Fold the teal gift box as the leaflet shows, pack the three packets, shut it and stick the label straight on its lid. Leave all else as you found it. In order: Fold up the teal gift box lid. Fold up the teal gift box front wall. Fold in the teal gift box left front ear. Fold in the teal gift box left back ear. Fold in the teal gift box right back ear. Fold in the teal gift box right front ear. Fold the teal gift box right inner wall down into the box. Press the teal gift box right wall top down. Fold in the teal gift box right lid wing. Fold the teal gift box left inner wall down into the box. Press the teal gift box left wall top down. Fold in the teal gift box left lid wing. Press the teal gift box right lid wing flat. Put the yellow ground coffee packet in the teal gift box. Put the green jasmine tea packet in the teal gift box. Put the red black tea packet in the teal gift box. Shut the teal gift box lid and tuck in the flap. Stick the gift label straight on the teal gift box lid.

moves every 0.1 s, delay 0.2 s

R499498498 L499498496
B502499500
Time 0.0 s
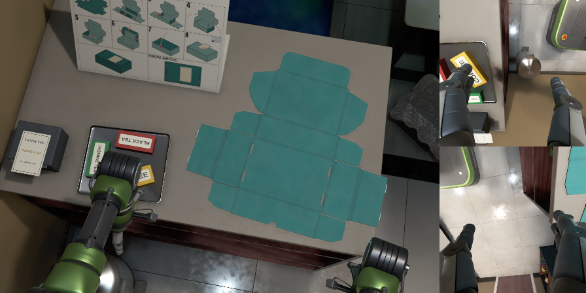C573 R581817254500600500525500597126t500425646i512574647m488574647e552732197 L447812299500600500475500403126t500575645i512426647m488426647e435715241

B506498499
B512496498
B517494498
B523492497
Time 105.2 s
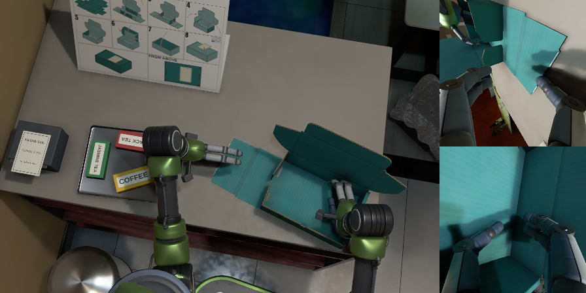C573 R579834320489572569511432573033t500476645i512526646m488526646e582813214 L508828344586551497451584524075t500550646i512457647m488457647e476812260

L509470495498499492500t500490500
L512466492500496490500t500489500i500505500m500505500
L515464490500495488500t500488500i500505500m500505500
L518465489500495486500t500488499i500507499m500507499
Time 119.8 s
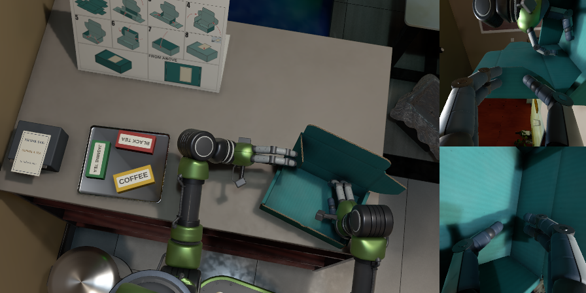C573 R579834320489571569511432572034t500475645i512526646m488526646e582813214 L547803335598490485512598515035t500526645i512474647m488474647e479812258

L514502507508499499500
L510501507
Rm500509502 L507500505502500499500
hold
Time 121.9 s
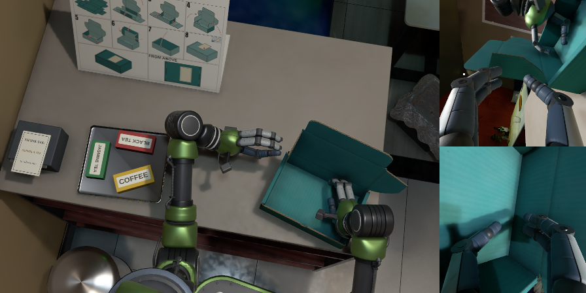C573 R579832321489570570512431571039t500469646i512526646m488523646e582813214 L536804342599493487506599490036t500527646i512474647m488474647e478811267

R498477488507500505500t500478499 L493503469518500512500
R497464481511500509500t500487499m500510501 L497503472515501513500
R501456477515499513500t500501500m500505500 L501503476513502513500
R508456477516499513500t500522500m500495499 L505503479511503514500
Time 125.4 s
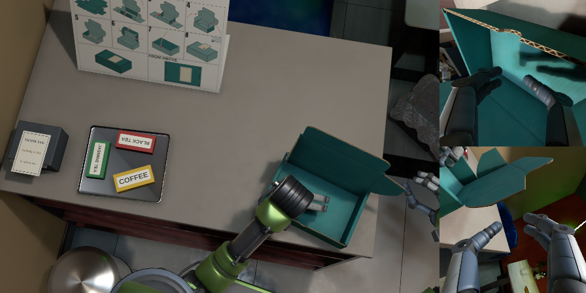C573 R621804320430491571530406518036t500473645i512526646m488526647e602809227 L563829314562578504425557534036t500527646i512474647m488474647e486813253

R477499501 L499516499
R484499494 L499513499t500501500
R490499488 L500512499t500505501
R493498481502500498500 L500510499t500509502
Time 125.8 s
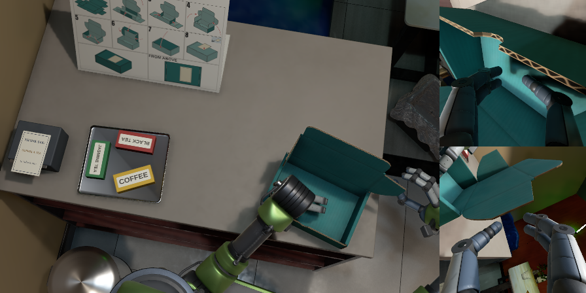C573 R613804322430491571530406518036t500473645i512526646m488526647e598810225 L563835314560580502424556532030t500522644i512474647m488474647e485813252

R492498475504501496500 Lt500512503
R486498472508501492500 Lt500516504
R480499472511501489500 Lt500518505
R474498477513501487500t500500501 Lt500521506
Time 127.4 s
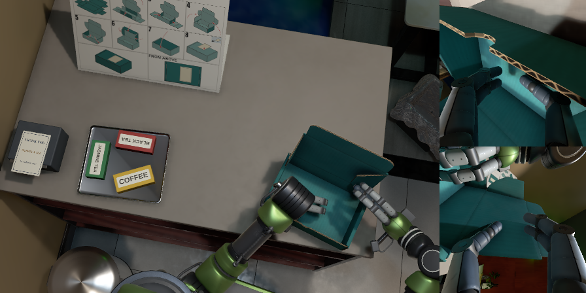C573 R588802317429491570484405472036t500473646i512526646m488526647e579813204 L564835314560580503424556532029t500521644i512474647m488474647e485813252

Lt500537502
R500500503 Lt500538502
hold
Rt500499500
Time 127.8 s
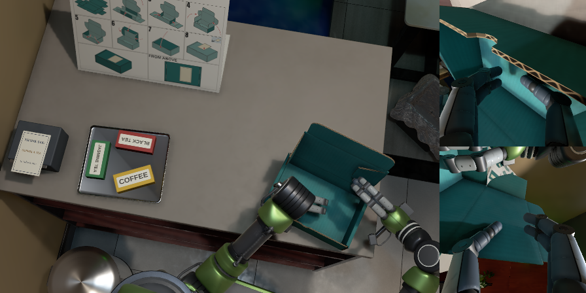C573 R587803319430491570482406470036t500473646i512526646m488526647e579813204 L564835314560580503424556532030t500522644i512474647m488474647e485813252

Lt500538501
hold
hold
R502499490497500503500
R507499479493500506500
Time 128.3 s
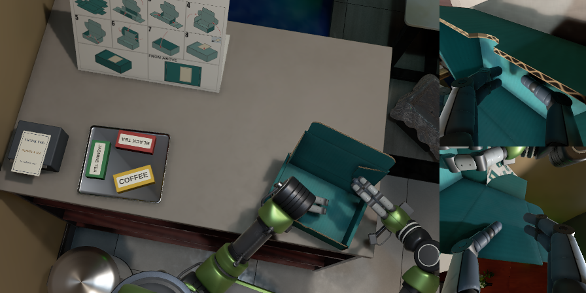C573 R588803319430491571482406470036t500473646i512526646m488526647e579813205 L564835314560580502424557532031t500523644i512474647m488474647e485813253

R514499470488499511500 Lt500537502
R520499469485499515500
R527501475483498518500
R533502483483498518500t500500499
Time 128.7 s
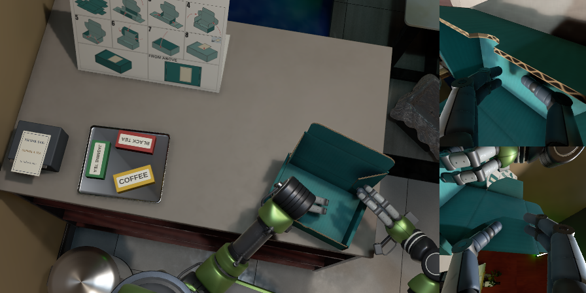C573 R592802311430491571492402481037t500472646i512526646m488526647e578813203 L564835314560580502424557532031t500523644i512474647m488474647e485813253

R534502493484497517500
R530502499486497513500t500496500i500505500m500504500
R517503496490497502500t500488500i500512500m500512500
R504505488493497490500 L497511501
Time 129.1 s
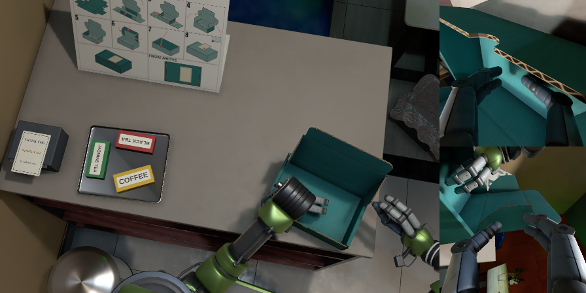C573 R603803307430491571512401499037t500472645i512526646m488527647e583813210 L564835314560580502424557532031t500523644i512474647m488474647e485813253

R494506481496497481500t500492500 L498508500
R489506477496497478500 L500503499
R488505473495499479500 L501499499
R488505471494502482500 L501497499
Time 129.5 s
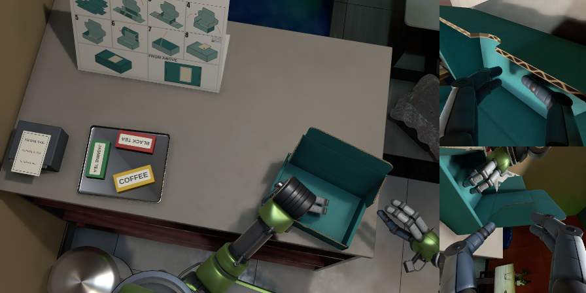C573 R604805302428504569500400505059t500461645i512537646m488537647e584813211 L564835314560580502424556532033t500524644i512474647m488474647e486813253

R490504476495503487500 L500495499500500500500
R493502483496503492500 L499494499501500499500t500525500
R496501491498502496500 L498496499t500518499
Lt500510499
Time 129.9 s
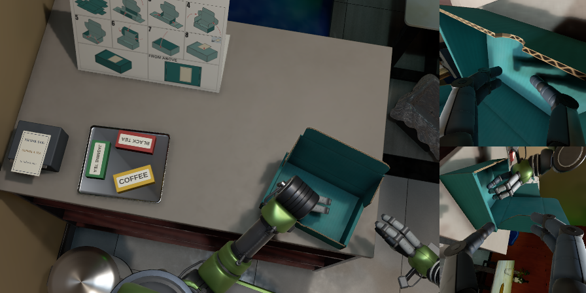C573 R600807293432522570480403512060t500461645i512538646m488538647e578813205 L565831313560580503424556532050t500541647i512474647m488474647e487813254

L499501499t500503500
Lt500498500
Lt500494500
Lt500490500
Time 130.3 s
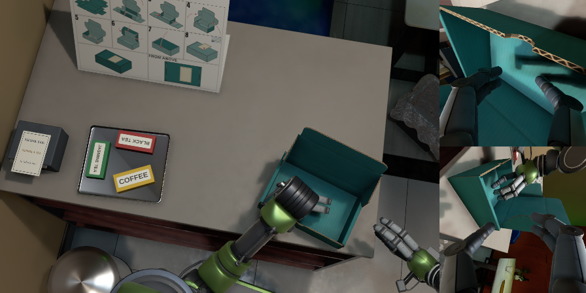C573 R600807292433525570478403513060t500461645i512538646m488538647e575813203 L565830313560580503424556532056t500547647i512474647m488474647e487813254

R499500499 Lt500488500
L499497499t500486499
Re498494498 L499494499t500489499e500494500
Re496490497 L499490500t500492499e500490500
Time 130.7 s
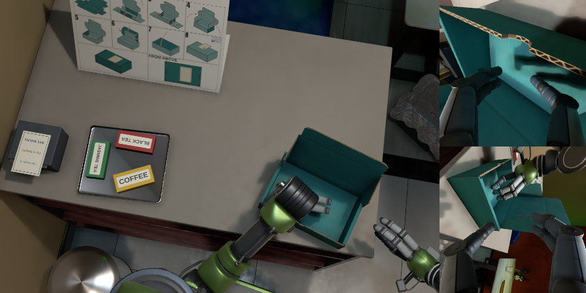C573 R600807292433525570478403513060t500461645i512538646m488538647e575813203 L565831313560580503424556532046t500537647i512474647m488474647e487813253

R499501499e495485495 L499487500t500496499e500486500
Re494482495 L499484499e500483500
Re494479494 L499481499e500480500
Re494477494 L500478499e500478500
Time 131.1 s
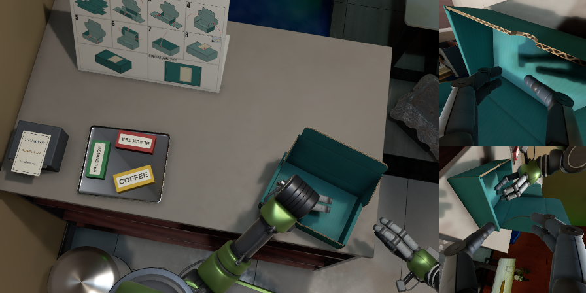C573 R600807292433524570478403513060t500461645i512538646m488538647e574810202 L565827313561580503424557532036t500528646i512474647m488474647e487810253

Re494475494 L500476499e500476500
Re494474494 L499474499e500475500
Re494473495 L499473499e500474501
Re495473495 L499473500e500474501
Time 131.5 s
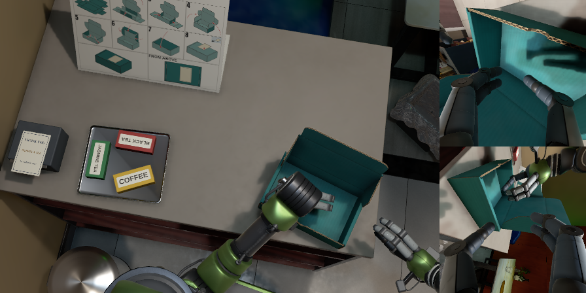C573 R600807292433524570478403513060t500461645i512538646m488538647e572801200 L565819313561580503424557532036t500527645i512474647m488474647e487801253

Re496473496 L499473500e501474501
Re496473496 L499474500e500474501
Re497473497 L500475499e500474500
Re497473497 L500476499e499474499
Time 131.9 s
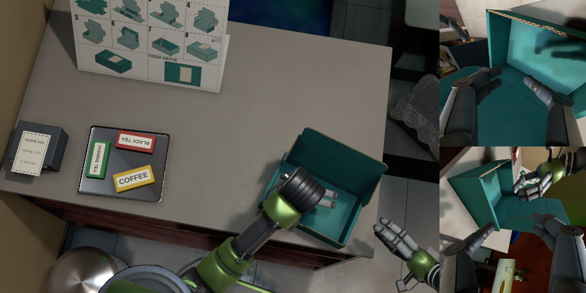C573 R600807292433524570478403513060t500461645i512538646m488538647e570794198 L565811313561580503424557532036t500527645i512474647m488474647e487794253

R500499500e498476498 L499478499e499477500
Re499480499 L499481499e499480500
Re499484499 L499485499e500485500
R499499499 L499488499e500488500
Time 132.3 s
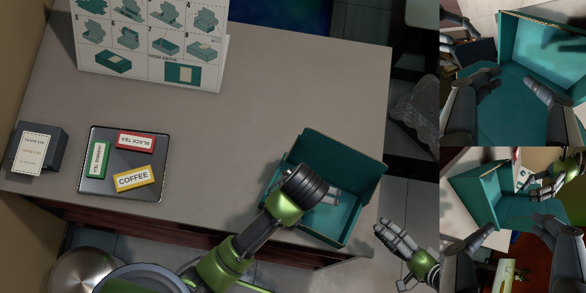C573 R600807292433524570478403513060t500461645i512538646m488538647e569785197 L565803313561580503424557532036t500527645i512474647m488474647e487785253

L499492499e500492500
hold
hold
hold
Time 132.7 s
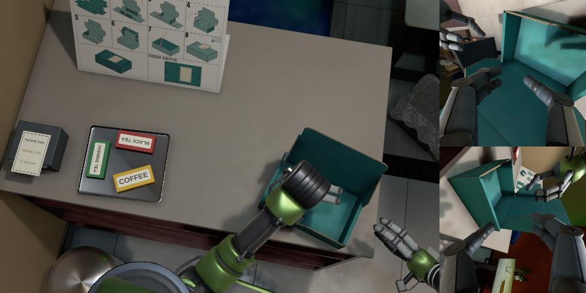C573 R600807292433525570478403513060t500461645i512538646m488538647e569780197 L565799313561580503424557532036t500527645i512474647m488474647e486781253

L498499500500500499500t500501500i500499500m500499500
L491501500499495497500t500509500i500490500m500490500
L482504502498488494500t500504500i500496500m500496500
L469507503496479491500t500511500i500489500m500489500
L459509505495471489500t500516500i500484500m500484500
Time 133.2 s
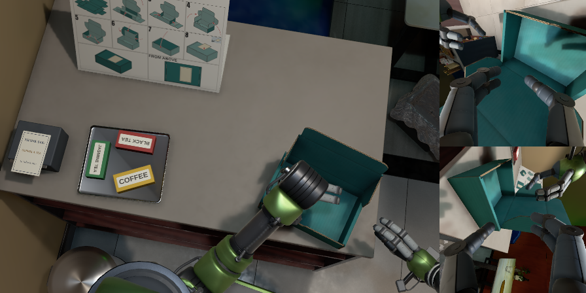C573 R600807292433525570478403513060t500461645i512538646m488538647e569780197 L563800314563578505424559528046t500532645i512469647m488469647e484781251

L453510505493466489500t500523500i500476500m500476500
L452511506492464490500t500527500i500474500m500473500
L453511506490464491500t500523500i500476500m500480500
L455511506490464491500t500516499i500484499m500484499
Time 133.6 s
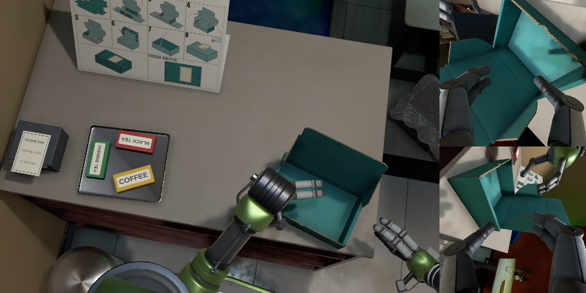C573 R600807292433525570478403513060t500461645i512538646m488538647e569780197 L550802316567571521427568500081t500550646i512452647m488452647e476781243

L456510506489464492500
L457510506489464493500
L458509507489464493500t500501500
L459510508489464494500
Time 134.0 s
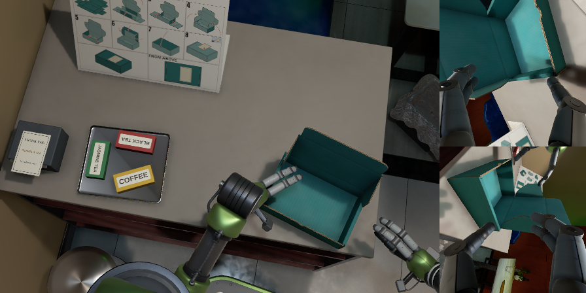C573 R600807292433525570478403513060t500461645i512538646m488538647e569780197 L533806319559569542445573459120t500569645i512432647m488432647e469780231

L459510509489463494500
L459510509489463494500
L459510509489463494500
L460510510489464494500
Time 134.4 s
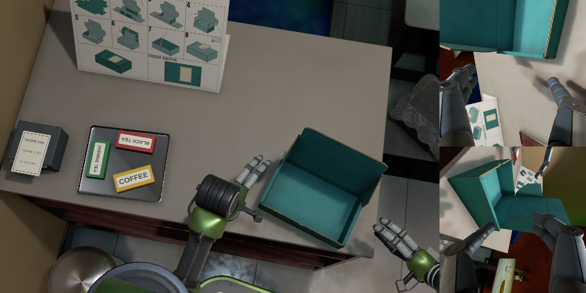C573 R600807292433525570478403513060t500461645i512538646m488538647e569780197 L519810322543571555475569432121t500570645i512432646m488432646e470779225

L460509510489464494500
L460509510489464494500
L460509510489463494500
L459509510489463494500
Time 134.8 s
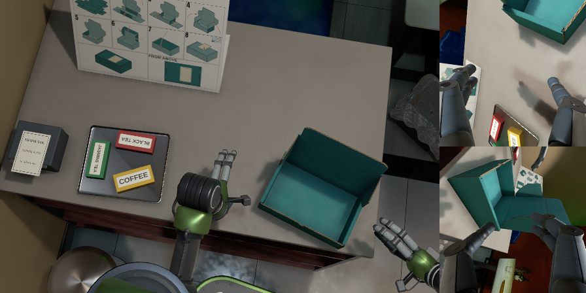C573 R600807292433525570478403513060t500461645i512538646m488538647e569780197 L507813325526575560507561421121t500570645i512432646m488432646e472779224

L459509510489464494500
L458509509489464493500
L458509508489464492500
L457508507490464491500
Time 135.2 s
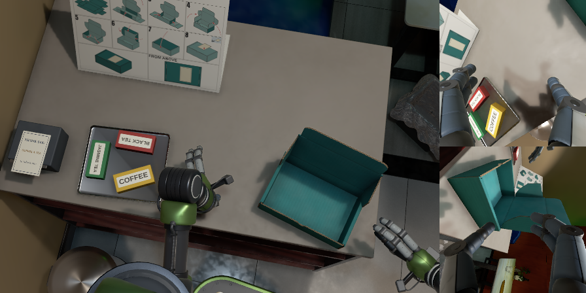C573 R600807292433525570478403513060t500461645i512538646m488538647e569780197 L492816329507582557545548425121t500570645i512432646m488432646e476779226

L456508505491464491500
L455507503492464490500
L455507502493464489500
L455507501493464488500
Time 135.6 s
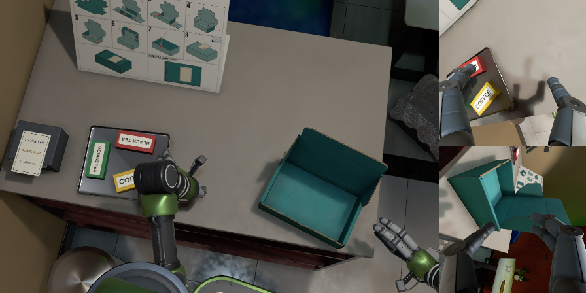C573 R600807292433525570478403513060t500461645i512538646m488538647e569780197 L477820331494588547577534446121t500570645i512432646m488432646e479780230

L455507501494464488500
L454506501495464487500
L454506499496464487500
L455505499497465487500
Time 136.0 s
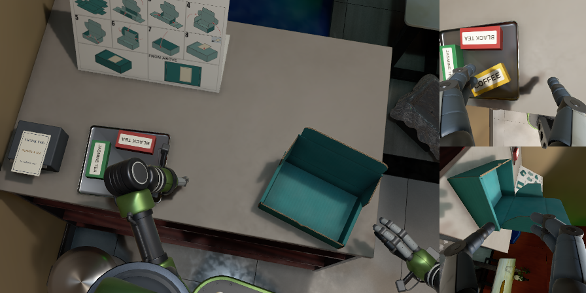C573 R600807292433525570478403513060t500461645i512538646m488538647e569780197 L462822332490593535597518482121t500570645i512432646m488432646e481781235

R500499499 L463504498497471489500
L473503499498479492500
L485501499499488495500
L493500499
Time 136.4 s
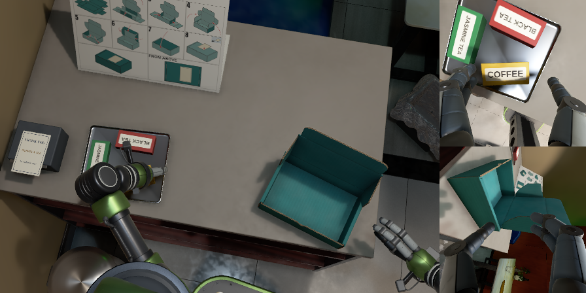C573 R600807292433525570478403513060t500461645i512538646m488538647e569780197 L448824331492596528598503519121t500570645i512432646m488432646e480781239

hold
hold
hold
hold
hold
